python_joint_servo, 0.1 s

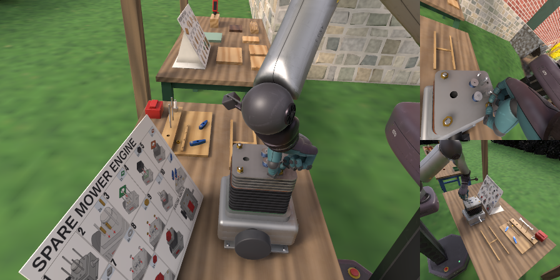R joints 30 57 55 111 125 -86 13, 375 1 218, 0 0 -100, -71 -71 0, 1, tips 16 34 107, 18 57 110, 6 43 74, -10 40 66, -21 39 59. Torso joints 786. Base. Camera 512 459 628, 3 -81 -59, -100 -6 3
arm.servo_j([0.516, 1.000, 0.967, 1.943, 2.186, -1.500, 0.229])
arm.gripper.move(0.001)
arm.move_thumb(0.016, 0.034, 0.107)
arm.move_index(0.018, 0.057, 0.110)
arm.move_middle(0.006, 0.043, 0.074)
arm.move_ring(-0.010, 0.040, 0.066)
arm.move_little(-0.021, 0.039, 0.059)
torso.move(0.786)
base.move(0.000, 0.000, 0.000)

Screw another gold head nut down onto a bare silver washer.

arm.servo_j([0.597, 1.024, 0.934, 1.832, 2.440, -1.446, 0.504])
arm.gripper.move(0.000)
arm.move_thumb(0.018, 0.040, 0.102)
arm.move_index(0.020, 0.049, 0.104)
arm.move_middle(0.006, 0.043, 0.071)
arm.move_ring(-0.010, 0.040, 0.063)
arm.move_little(-0.021, 0.039, 0.056)
